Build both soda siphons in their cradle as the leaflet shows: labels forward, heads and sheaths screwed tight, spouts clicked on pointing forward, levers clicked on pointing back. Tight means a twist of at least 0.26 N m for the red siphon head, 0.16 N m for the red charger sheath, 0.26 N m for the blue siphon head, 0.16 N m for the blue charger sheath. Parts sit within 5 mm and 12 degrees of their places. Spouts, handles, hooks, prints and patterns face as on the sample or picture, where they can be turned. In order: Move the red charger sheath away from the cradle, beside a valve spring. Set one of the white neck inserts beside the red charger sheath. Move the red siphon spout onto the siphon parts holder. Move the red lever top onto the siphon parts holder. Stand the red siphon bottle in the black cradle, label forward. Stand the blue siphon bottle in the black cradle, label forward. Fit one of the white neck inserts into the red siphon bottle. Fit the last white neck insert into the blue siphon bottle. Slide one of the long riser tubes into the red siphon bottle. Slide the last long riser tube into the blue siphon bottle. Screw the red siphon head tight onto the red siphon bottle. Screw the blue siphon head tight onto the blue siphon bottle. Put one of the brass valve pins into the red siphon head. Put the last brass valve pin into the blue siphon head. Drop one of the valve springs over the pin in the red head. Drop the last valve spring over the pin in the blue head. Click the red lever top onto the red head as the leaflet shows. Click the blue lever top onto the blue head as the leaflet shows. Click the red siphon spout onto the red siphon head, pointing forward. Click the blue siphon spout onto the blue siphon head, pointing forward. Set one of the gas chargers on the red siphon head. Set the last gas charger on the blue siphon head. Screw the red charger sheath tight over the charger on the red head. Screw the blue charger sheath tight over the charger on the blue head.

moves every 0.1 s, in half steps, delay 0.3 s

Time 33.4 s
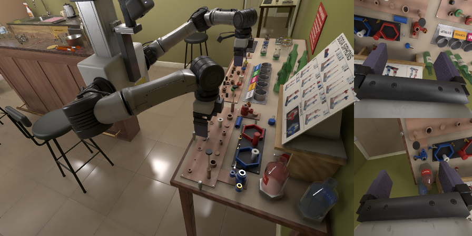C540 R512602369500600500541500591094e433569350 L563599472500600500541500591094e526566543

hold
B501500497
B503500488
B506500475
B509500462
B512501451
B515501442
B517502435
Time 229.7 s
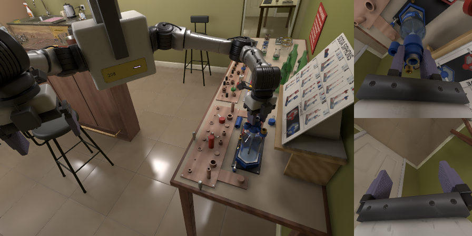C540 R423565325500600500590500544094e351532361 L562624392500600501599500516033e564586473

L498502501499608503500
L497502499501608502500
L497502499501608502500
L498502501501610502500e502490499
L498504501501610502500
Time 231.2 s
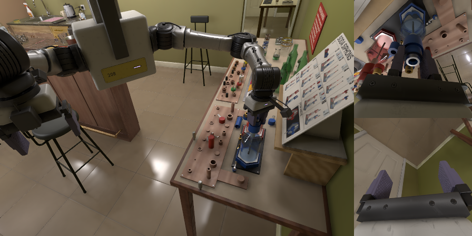C540 R423565325500600500590500544094e351532361 L562624392500600500403500475033e565582474

hold
hold
hold
L500498500
L500496500500496500500
L500496500500478500500
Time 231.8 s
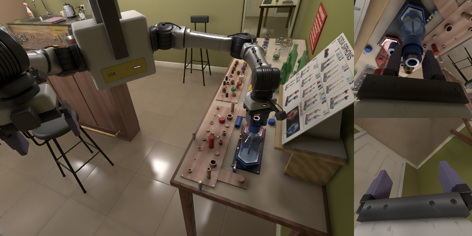C540 R423565325500600500590500544094e351532361 L562625392500600500401500485043e565582474

L500498500500456500500
L500500500500428500500
L500500500500408500500e500500500
L500500500502400499500
L500500500500398500500
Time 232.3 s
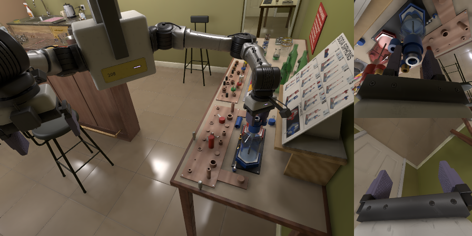C540 R423565325500600500590500544094e351532361 L562624392500600500408500462043e565582474

L500502500500396500500
L501500502500396500500e501500502
L500498500500396500500
L500498500500396500500
L500502500500398500500
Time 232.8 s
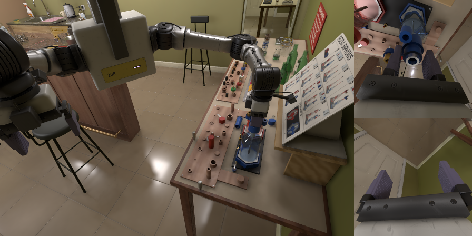C540 R423565325500600500590500544094e351532361 L562624392500600500478500402043e565583474

L500502500502398499500
L500500500502396499500e499500498
L499498498500396500500
L500500500500396500500
L500502500500398500500
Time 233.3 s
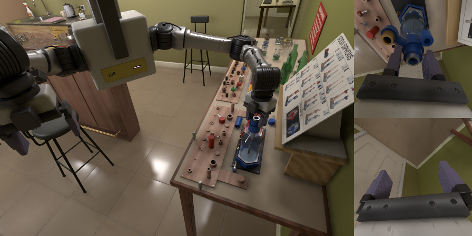C540 R423565325500600500590500544094e351532361 L562624392500600501568500427043e564584473

L500500500500398500500
L500500500500398500500e500502500
L500500500500396500500
L500500500500396500500
L498500501500398500500
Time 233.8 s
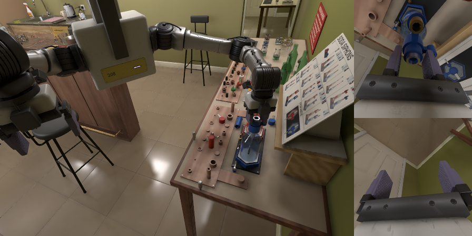C540 R423565325500600500590500544094e351532361 L562624392500600500599500515043e564586473

L500500500500400500500
L500500500500418500500e499500498
L500500500500440500500
L500500500500468500500
hold
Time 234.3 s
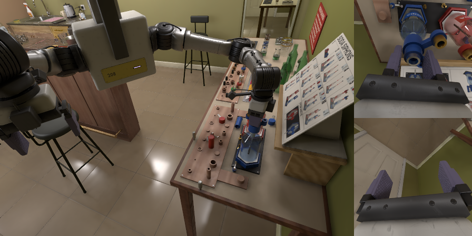C540 R423565325500600500590500544094e351532361 L561624392500600500540500591043e564587473

hold
L500498500500500500486
hold
hold
hold
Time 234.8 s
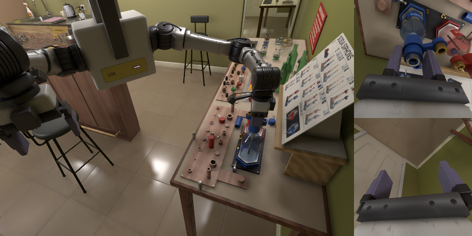C540 R423565325500600500590500544094e351532361 L561624392500600500527500596043e564587473

hold
hold
hold
hold
L499500498500522500500
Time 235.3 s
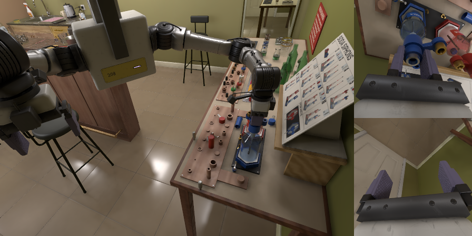C540 R423565325500600500590500544094e351532361 L561624392500600500527500596033e564587473

L499500498500548500500
L500500500500572500500
L500502500500590500500
L500502500500600500500
L499502498500602500500e502490499
L499502498500602500500
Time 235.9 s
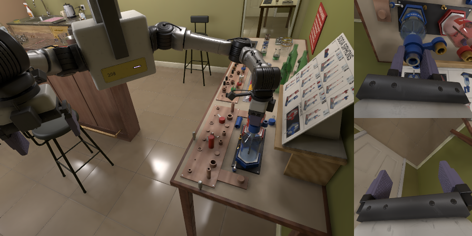C540 R423565325500600500590500544094e351532361 L561624392500600500556500583033e564587473

L499502498498602501500
L500502500498602501500
L500502500498602501500
L497502499500602500500
L497502499500602500500e502490499
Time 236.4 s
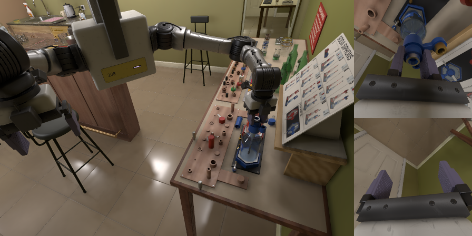C540 R423565325500600500590500544094e351532361 L562624392500600501600500502033e564585473

L499502498500602500500
L500502500499600503500
L500502500498602501500
L498502501498602501500
L499502498500602500500
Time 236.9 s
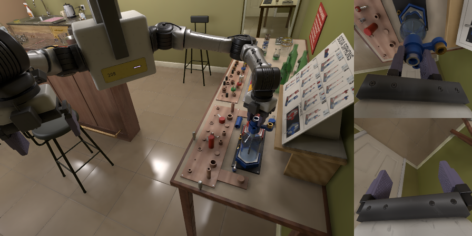C540 R423565325500600500590500544094e351532361 L562624392500600501559501419033e565584473

L499502498500602500500e501490497
L498502501498602501500
L498502501498598501500
L499502498498580501500
L499502498501558502500
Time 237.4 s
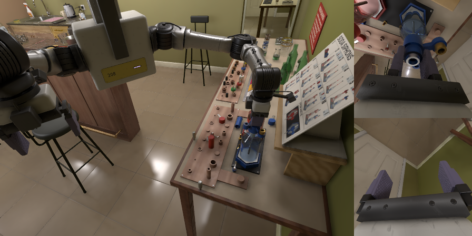C540 R423565325500600500590500544094e351532361 L562624392500600501458501409033e565582474

L497502499500534500500
hold
hold
L497502499498506501513
hold
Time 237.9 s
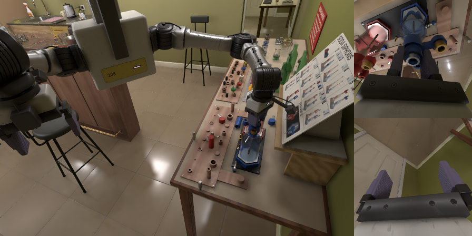C540 R423565325500600500590500544094e351532361 L562625392500600501419500442034e565582473

hold
L500502500501504502500
L503498501
L502490499
L500478500500500500486
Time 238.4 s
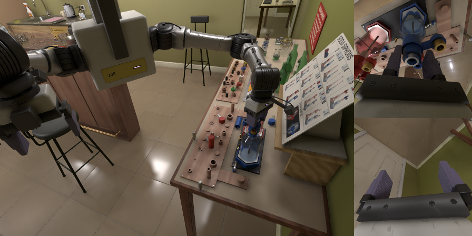C540 R423565325500600500590500544094e351532361 L561625392500600500417500444047e565582473

L499462504499498498500
L498452513501494496500
L491462533501486491500
L484480555501476485500
L480500575498464477500e512490564
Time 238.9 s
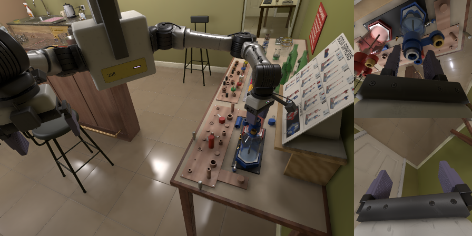C540 R423565325500600500590500544094e351532361 L561620392500600500417500444047e565581474

L479518584497456474500e511494571
L482546574495450470500
L488576560492448467500
L491594539488450468500
L497600527487454469500
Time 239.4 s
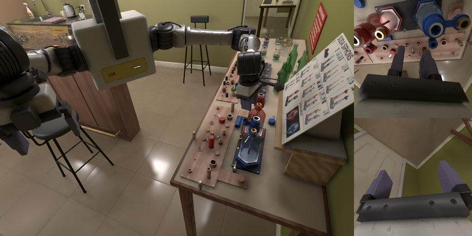C540 R423565325500600500590500544094e351532361 L557618410520598501440513421033e568578490

L499604520485456469500
L498602518483458470500
L499596515482462473500
L503590514482468475500
L509576512487478481500e490534489
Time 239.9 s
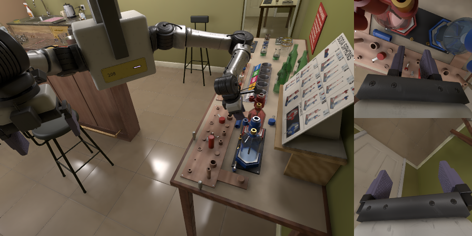C540 R423565325500600500590500544094e351532361 L556641419544589505481514403033e567588491

L514562510490486489500
L517540505494492494500
L514524503
L508510499
L502502499500500500500
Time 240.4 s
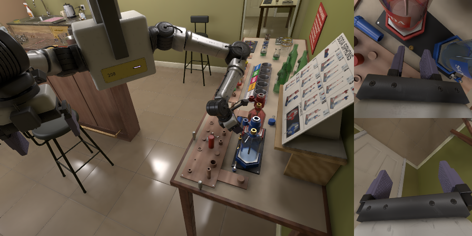C540 R423565325500600500590500544094e351532361 L557664422560580506508501400033e564599488

L500500500
hold
hold
L504504501
L509512501
L513518502499500498500
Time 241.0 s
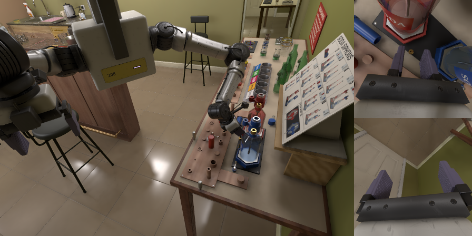C540 R423565325500600500590500544094e351532361 L559667423561579506510500401033e563600488

L516522503
L516518503
L513514502
hold
hold
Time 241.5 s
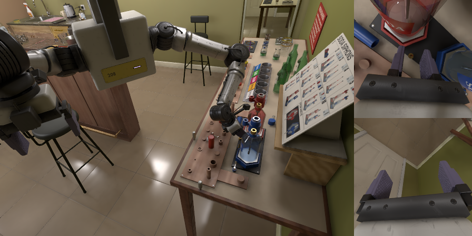C540 R423565325500600500590500544094e351532361 L562671423561579506510500401033e563601489

L499500498500500500474
hold
L500500500
hold
hold
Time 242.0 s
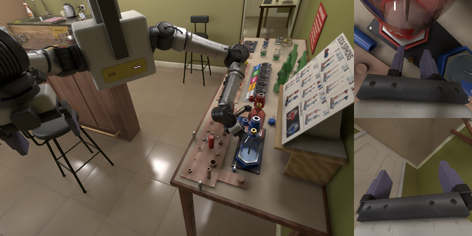C540 R423565325500600500590500544094e351532361 L564673423561579506510500401033e563601489

hold
hold
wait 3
L493494498
L485484499
L475466496
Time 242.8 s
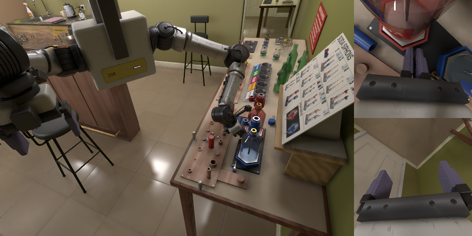C540 R423565325500600500590500544094e351532361 L563672423561579506510500401005e563601489

L471448498
L482424498
L496408501
L508398504
L511396502
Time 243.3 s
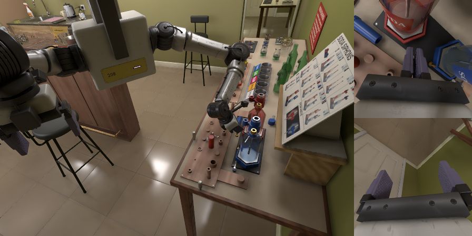C540 R423565325500600500590500544094e351532361 L558663423561579506510500401005e563600489

L511396502
L511394502e511450513
L512396504
L515396505
L522400507
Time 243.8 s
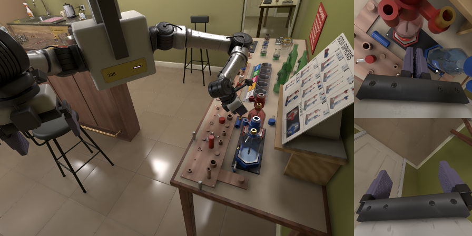C540 R423565325500600500590500544094e351532361 L560632424561579506510500400005e567586494

L532406507
L543426512
L548452515
L546478515
L543496514
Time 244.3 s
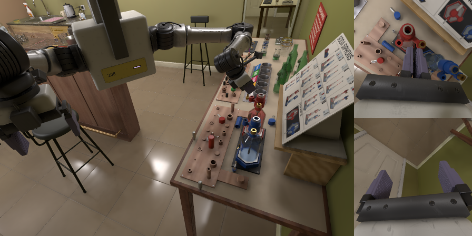C540 R423565325500600500590500544094e351532361 L568607426561579506510500401005e569576499

L545510513
L548518515
L534522511
L515520505
L503512501
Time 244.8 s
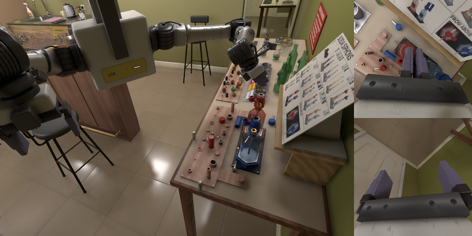C540 R423565325500600500590500544094e351532361 L580606430561579506510500401005e568575507

hold
hold
L498506501
L496510501
L496514501
L498518501
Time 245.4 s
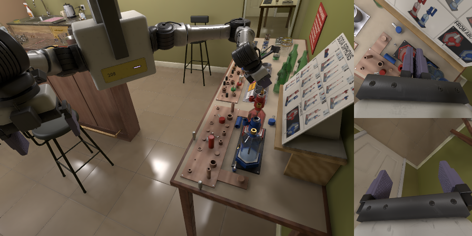C540 R423565325500600500590500544094e351532361 L582609431561579506510500401005e568575508

L500526500
L500532500
L500528500
L499518498
hold
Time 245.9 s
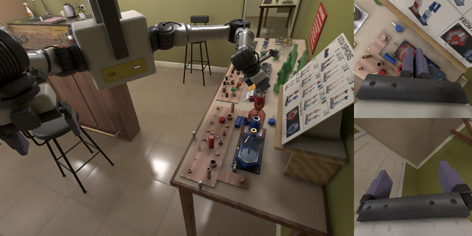C540 R423565325500600500590500544094e351532361 L582613431561579506510500401005e568576508

L500502500
hold
hold
L501502502501500502513
hold
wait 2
